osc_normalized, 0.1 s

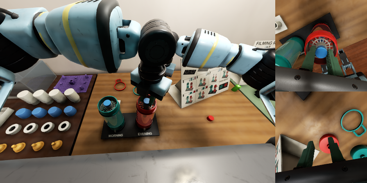R 538 -143 151, 0 0 -100, 50 87 0, 32. L 368 -50 227, 0 0 -100, -64 -77 -1, 26. Base. Camera 176 -4 517, 63 -4 -77, -6 -100 0

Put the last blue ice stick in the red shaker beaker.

[0.000, 0.000, 0.000, 0.000, 0.000, 0.000, 0.41, 0.000, 0.000, -0.002, 0.000, 0.000, 0.000, 0.35, 0.000, 0.000, 0.000]
